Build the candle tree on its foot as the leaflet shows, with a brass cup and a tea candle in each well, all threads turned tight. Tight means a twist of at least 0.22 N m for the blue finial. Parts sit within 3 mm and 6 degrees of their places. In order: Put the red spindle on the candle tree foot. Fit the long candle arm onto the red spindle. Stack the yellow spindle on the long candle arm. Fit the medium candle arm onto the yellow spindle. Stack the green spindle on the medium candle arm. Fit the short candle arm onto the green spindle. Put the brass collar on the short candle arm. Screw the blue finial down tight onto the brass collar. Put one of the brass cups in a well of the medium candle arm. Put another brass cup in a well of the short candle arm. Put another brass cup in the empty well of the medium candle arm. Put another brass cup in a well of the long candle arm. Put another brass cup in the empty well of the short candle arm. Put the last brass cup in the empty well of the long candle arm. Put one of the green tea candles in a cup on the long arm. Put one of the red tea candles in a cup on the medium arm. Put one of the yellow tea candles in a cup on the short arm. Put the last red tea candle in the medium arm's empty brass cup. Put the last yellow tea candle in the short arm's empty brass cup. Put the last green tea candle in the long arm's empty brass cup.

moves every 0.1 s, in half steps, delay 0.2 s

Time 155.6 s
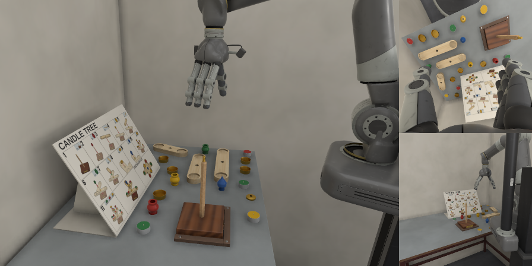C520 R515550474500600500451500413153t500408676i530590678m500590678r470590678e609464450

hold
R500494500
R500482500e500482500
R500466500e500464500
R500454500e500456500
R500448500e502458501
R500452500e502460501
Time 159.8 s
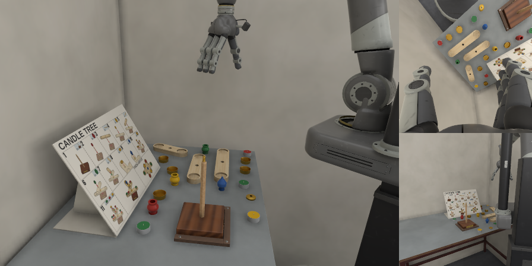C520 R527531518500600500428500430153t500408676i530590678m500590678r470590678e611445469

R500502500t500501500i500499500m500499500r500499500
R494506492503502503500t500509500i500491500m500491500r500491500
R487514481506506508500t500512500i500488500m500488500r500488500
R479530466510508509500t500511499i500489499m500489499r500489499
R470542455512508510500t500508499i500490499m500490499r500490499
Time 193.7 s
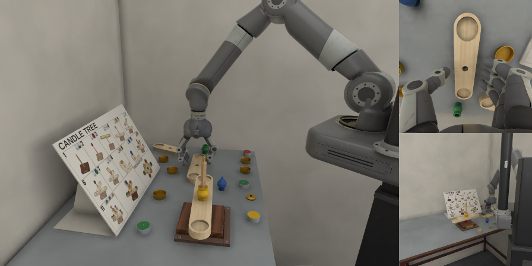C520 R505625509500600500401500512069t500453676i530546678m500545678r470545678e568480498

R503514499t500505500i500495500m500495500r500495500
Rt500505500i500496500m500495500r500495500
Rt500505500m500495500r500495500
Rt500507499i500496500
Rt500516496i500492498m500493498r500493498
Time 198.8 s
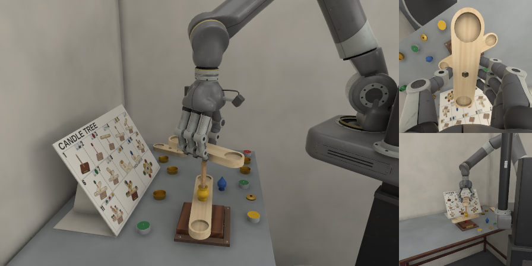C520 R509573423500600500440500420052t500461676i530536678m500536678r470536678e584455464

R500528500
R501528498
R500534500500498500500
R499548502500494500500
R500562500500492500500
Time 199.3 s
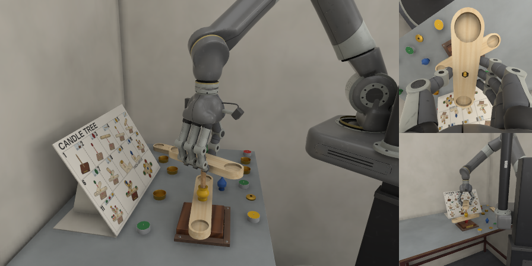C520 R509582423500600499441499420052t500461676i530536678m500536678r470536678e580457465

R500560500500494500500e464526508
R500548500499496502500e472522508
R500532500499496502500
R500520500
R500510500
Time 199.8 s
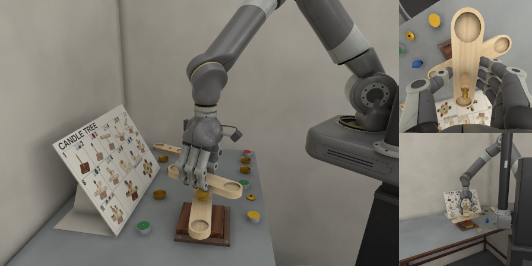C520 R509597423500600499445500417052t500461676i530536678m500536678r470536678e571463466

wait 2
R500500500t500507499i500495499m500496499r500496499
Rt500502500i500498500m500499500r500499500
Rt500499500i500501500m500501500r500501500
R500498500t500498500i500502500m500502500r500502500
R500490500t500497500i500504500m500504500r500504500
R499482502t500496500i500505500m500505500r500505500
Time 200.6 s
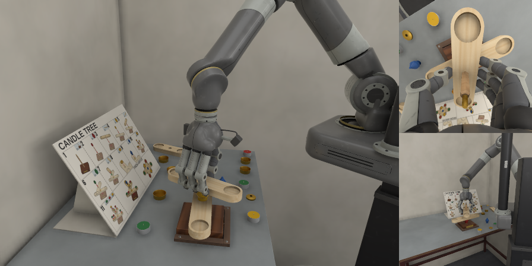C520 R509599423500600499445499416054t500460676i530537678m500537678r470537678e570464466

R491474508t500494500i500506500m500505500r500505500
R478468516t500496500
R458464533t500498500
R445464550t500505500i500495500m500496500r500496500
R448472574t500507500i500494500m500495500r500495500
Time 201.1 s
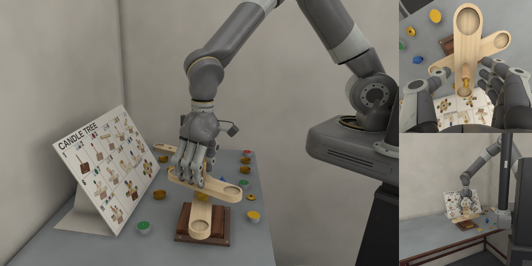C520 R505592426500600499446499416065t500454676i530543678m500543678r470543678e572463467

R460482590500498500500t500508499i500496499m500496500
R478496600t500503500i500497500m500497500
R493508603500498500500t500505500i500495500m500495500r500495500
R504516604500496500500r500495500
R510520602t500504500i500496500m500495500r500495500
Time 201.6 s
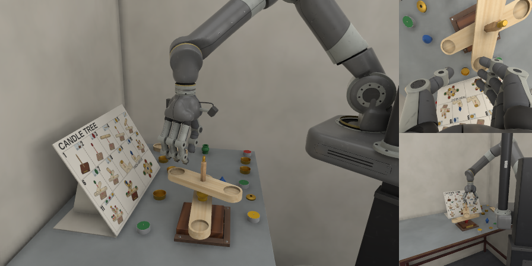C520 R495587449500600499447499415054t500461676i530538678m500538678r470538678e573464476

R517520601499496502500t500510498i500494499m500495499r500495499
R521520603t500501500i500499500m500498500r500499500
R521520603502496501500
R521520601500496500500
R521520603500498500500
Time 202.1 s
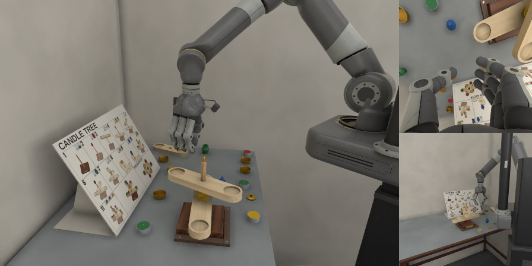C520 R499593477499600498450498414041t500468675i530532678m500532678r470532678e578465488

R523520603500498500500
R521520601
R519518600502498501500
R521518603502498501500
R523520601500498500500
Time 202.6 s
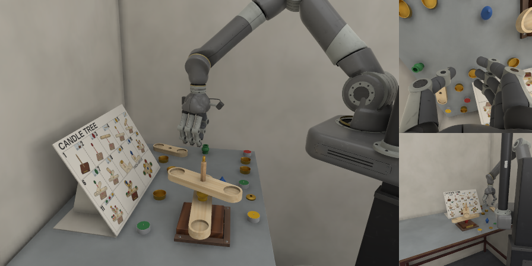C520 R504598505499600498452498412043t500466676i530533678m500532678r470533678e583469500

R521522601e518528550
R521526601
R522530599500498500500
R522536593
R522544584501498503500
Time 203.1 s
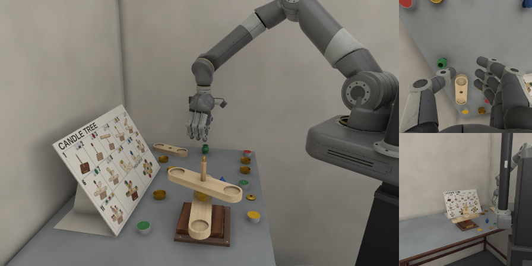C520 R510605534500600498453498412044t500466676i530533678m500532678r470533678e587476513

R520550569
R514544544
R504536520
R501520504
hold
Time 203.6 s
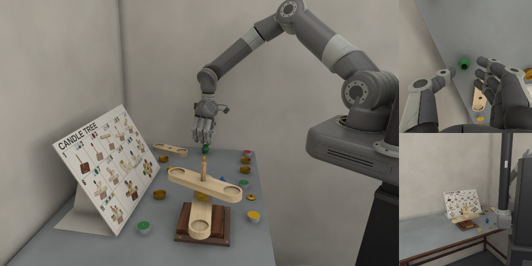C520 R515617552499600497455497411044t500466676i530533678m500532678r470533678e589487524

hold
hold
hold
R500516500
R500530500t500504500i500496500m500496500r500496500
R500532500t500511500i500488500m500489500r500488500
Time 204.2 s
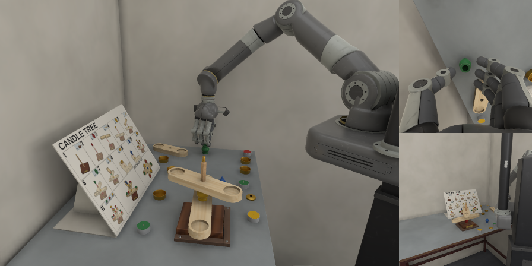C520 R515618552499600498455497411044t500466676i530533678m500532678r470533678e588488524

R500524500t500507498i500496499m500497499r500497499
Rt500502500i500498500m500498500r500498500
R500504500t500504500i500496500m500495500r500495500
R500500500t500503501i500496500m500496500r500496500
Ri500495500m500496500r500495500
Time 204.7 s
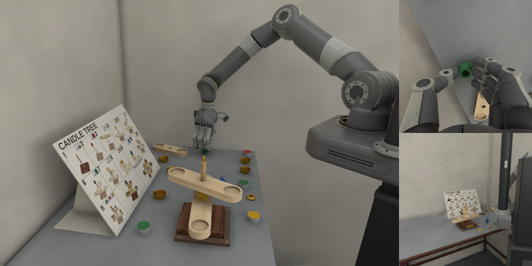C520 R515625552499600498455497411031t500473675i530526678m500527677r470527678e586492526

Rt500504499i500498500r500499500
hold
Rt500505498i500498499m500496499r500498499
Rm500495499
R500496500t500505499r500497500
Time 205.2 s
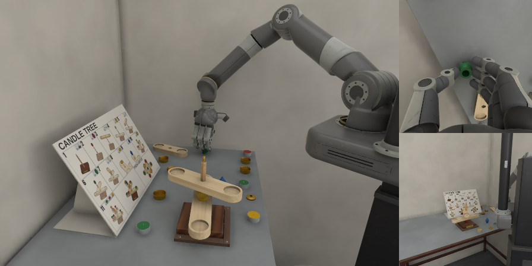C520 R515625552498600498455497411026t500475675i530522678m500524678r470522678e586492526

R501480498i500498500m500494499r500498500
R500460492t500505499r500498500
R501444471t500506498i500497500m500493498r500498499
R497438449t500507498m500492497r500497499
R495440427t500508497i500497499m500491497
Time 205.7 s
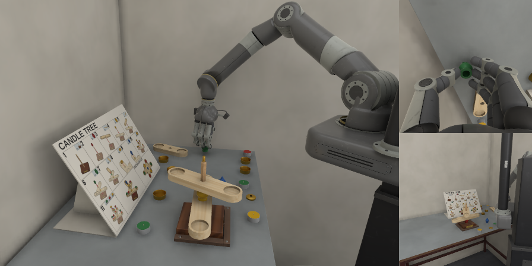C520 R515621551498600498455497411023t500477675i530519677m500523679r470519677e587489524

R497444415r500497499
R497450409t500509497i500498499m500490497
R495452406
R495454406t500507498
R495454406t500505499i500500501m500491498r500501501
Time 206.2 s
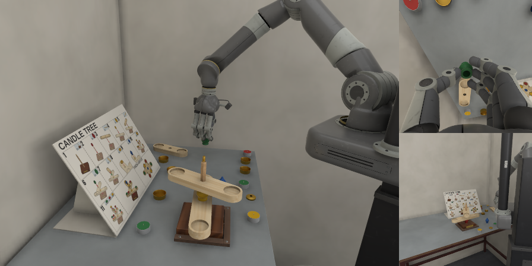C520 R514605531498600498455498411022t500479675i530516676m500524678r470516676e590474513

R497454407t500504499i500501501m500492498
R497454407t500503499r500502501
R496456405t500502499i500502500m500493498
R495456406t500501500i500503500m500494498r500502500
R495458406496502499500t500500501i500503501r500502501
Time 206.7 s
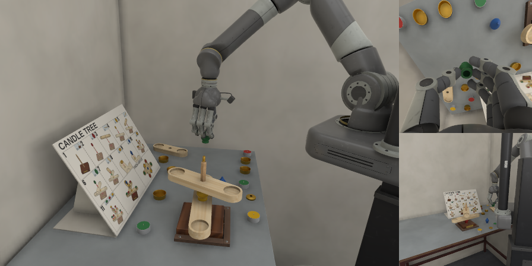C520 R513592505498600498455498411022t500479675i530516677m500524679r470516677e592462498

R494460404e507482464
R495464402498502499500t500503499i500500501m500494498e504484466
R495464402t500503499m500495499
R495466402
R495466402498500499500t500502499
